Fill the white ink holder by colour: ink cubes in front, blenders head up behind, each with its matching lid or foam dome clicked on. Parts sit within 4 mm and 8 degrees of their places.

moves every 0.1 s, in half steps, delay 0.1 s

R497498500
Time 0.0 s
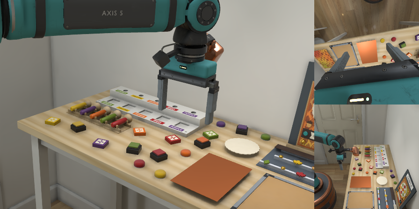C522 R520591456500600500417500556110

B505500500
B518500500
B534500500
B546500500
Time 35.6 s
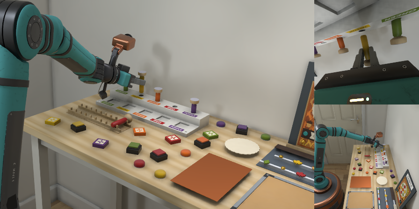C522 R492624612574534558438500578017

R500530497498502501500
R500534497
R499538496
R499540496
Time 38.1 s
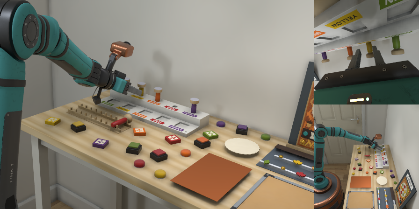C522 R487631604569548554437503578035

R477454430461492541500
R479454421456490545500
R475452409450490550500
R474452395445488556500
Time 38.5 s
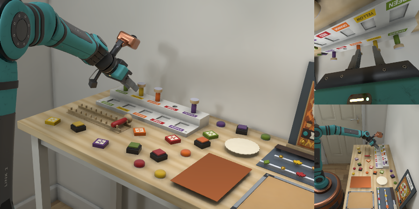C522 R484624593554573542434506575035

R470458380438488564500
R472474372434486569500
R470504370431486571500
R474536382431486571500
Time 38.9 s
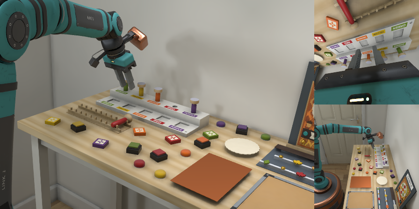C522 R480618575525595517428506569035

R482572412433488567500
R490588443441490559500
R497584470457494542500
R498566484474496525500
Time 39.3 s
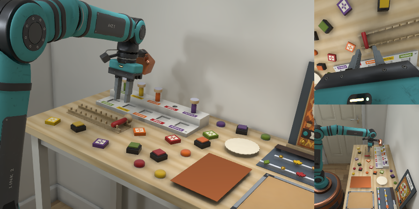C522 R476627560488598482421501561035

R498542491
R499522496
R500510497
hold
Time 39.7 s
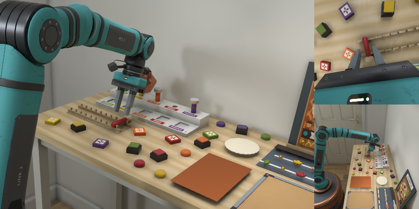C522 R476635558478593471420500560035

hold
hold
R500516497
R500532497500502500500
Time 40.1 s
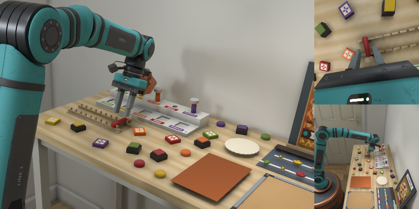C522 R476636558478593471420500560035

R500540497
R502536499
R500522497
R500512497
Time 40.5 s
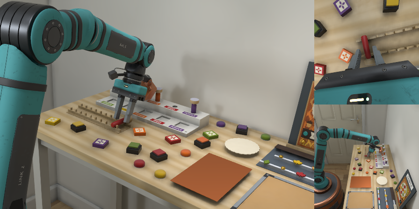C522 R476642558478593471420500561035

R500504497500500500500
hold
hold
hold
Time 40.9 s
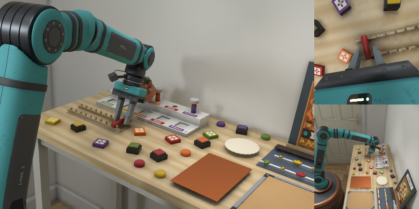C522 R476644558478593471420500561035

R499498498500500500474
hold
hold
hold
R502494499
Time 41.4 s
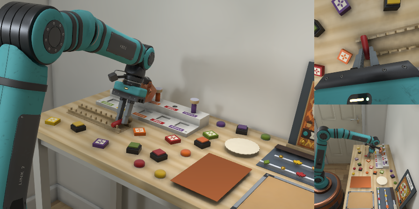C522 R476644558478593471420500561017

R502482499
R503464500504502495500
R515442506517506480500
R529422516534510462500
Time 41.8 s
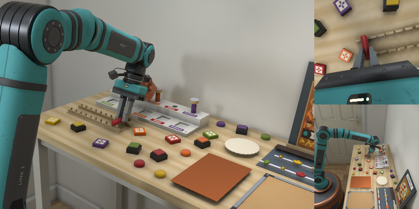C522 R477641558479593472421500561017

R554416532549512446500
R576418545558516434500
R595428557562518429500
R605438564565518427500
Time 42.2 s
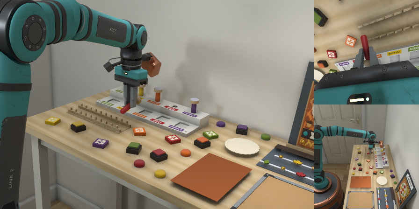C522 R485629564506600497427506568017

R610448568567518425500
R611454569565516427500
R602466564560514433500
R590474558553512441500
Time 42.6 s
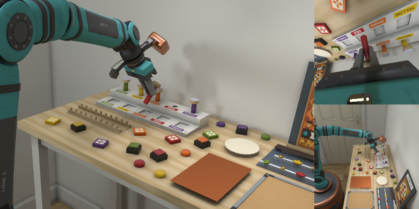C522 R503621574546585527438509578017

R578482551548510447500
R570492547544510452500
R565500544541510455500
R560510540539508459500
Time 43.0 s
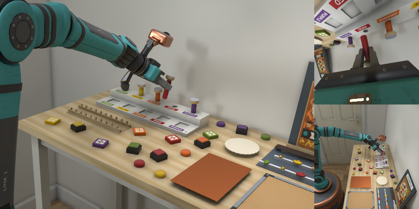C522 R517618582569558542445505584017

R543522531531506467500
R526532518520502477500
R512532509
R504522502
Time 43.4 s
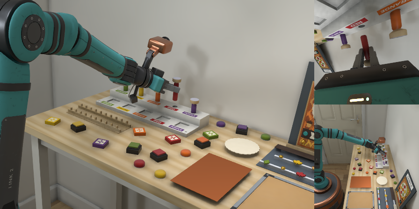C522 R524622587579538547449500586017

hold
hold
hold
hold
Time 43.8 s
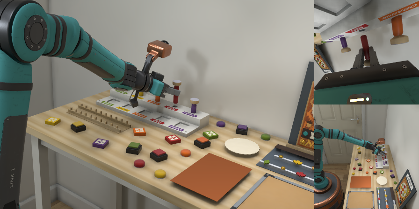C522 R524624588580537548448500586017

hold
R500508497501502502500
R499520496
R499530496
R499536498
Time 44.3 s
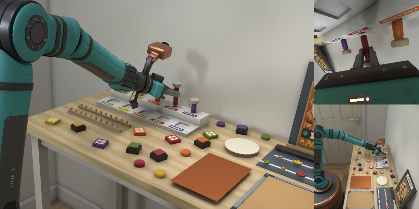C522 R524626587580537547449500586017

R499538498
R499540498
R500532497
R500524497
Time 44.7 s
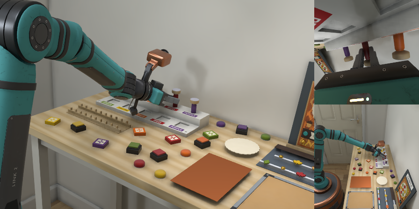C522 R524633588580537547449500586017

hold
hold
hold
hold
R499498498500500500517
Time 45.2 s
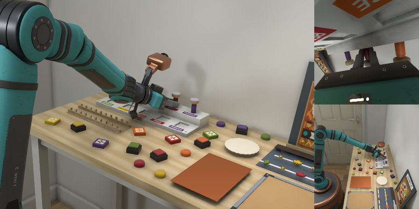C522 R524635587580537547449500586017

hold
hold
hold
hold
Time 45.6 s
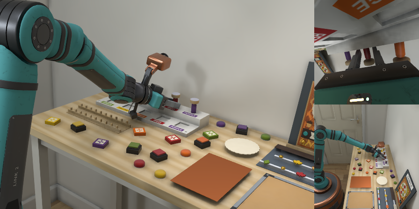C522 R524636587580537547449500586034

hold
R499496496500500500517
R490492490
R480486483500500503500
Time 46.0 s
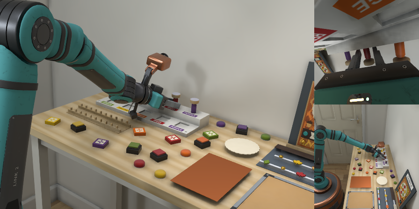C522 R524636587580537547449500586044

R471482464492502513500
R468478447485502526500
R470478433479502538500
R477482425475500544500
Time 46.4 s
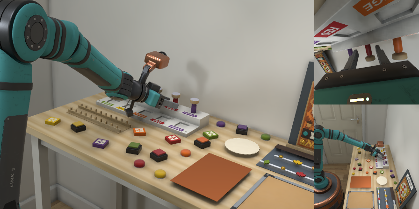C522 R520634583578543545450500587051

R486486421475500546500
R492488419473500548500
R498492410471500552500
R498494404469500555500
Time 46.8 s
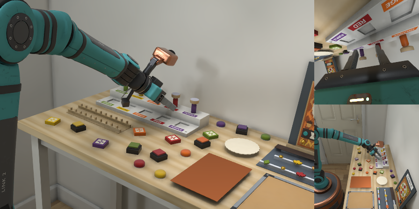C522 R518631570565567537451500587051

R503498393467500562500
R507504382463500567500
R509510378461500571500
R512518382461500571500
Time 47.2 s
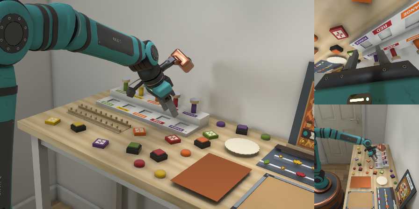C522 R518631554540589522451500587051

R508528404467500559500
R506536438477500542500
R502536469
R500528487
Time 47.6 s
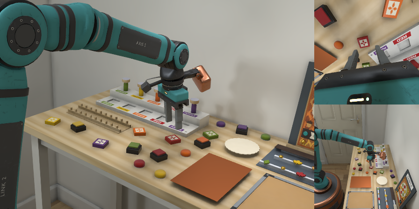C522 R520636538507600505451500587051

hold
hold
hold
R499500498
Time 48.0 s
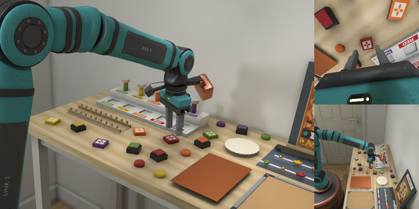C522 R520639537503600502451500587051

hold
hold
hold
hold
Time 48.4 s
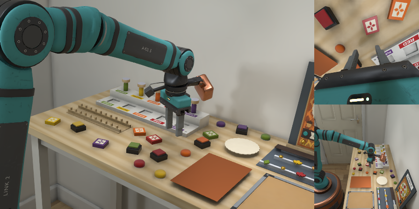C522 R520640536503600502451500587051

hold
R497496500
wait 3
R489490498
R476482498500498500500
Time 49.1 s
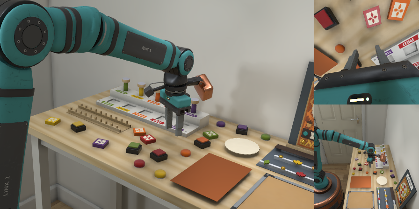C522 R520639537503600502451500587051

R449474495500496500500
R424472492500494500500
R403478490500492500500
R397488489500492500500
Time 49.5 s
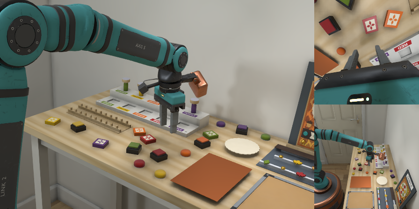C522 R514636536503600502450500587051

R422508493
R454524495500496500500
R480526497
R493518498
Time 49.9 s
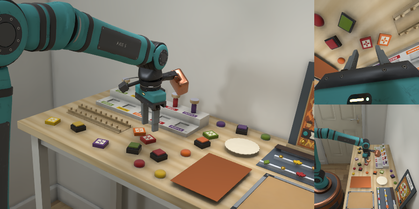C522 R500637535503600502447500585051

hold
R499502498
hold
hold
